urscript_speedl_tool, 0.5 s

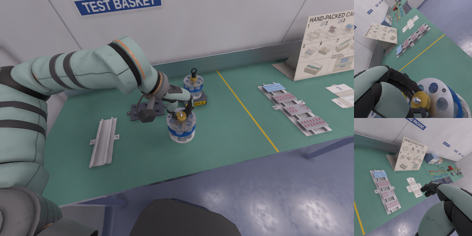R 287 50 154, 0 100 0, 81 0 59, 81, tips 13 -31 89, 18 110 90, 3 110 91. L -5 280 225, -1 100 0, -89 0 -46, 23, tips 14 -21 104, 20 -56 106, 6 -55 106. Base. Camera 463, -5 80 60, 100 6 0

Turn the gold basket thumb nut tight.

speedl(in_tool([0.000, 0.000, 0.000, 0.00, 0.00, 0.00]), a=5) # right
rq_move(0) # right
set_thumb([0.000, 0.000, 0.000]) # right
set_index([0.000, 0.000, 0.000]) # right
set_middle([0.000, 0.000, 0.000]) # right
speedl(in_tool([0.003, -0.002, 0.000, 0.00, 0.00, 0.00]), a=5) # left
rq_move(232) # left
set_thumb([0.000, 0.000, 0.000]) # left
set_index([0.000, 0.000, 0.000]) # left
set_middle([0.000, 0.000, 0.000]) # left
set_base([0.000, 0.000, 0.000])
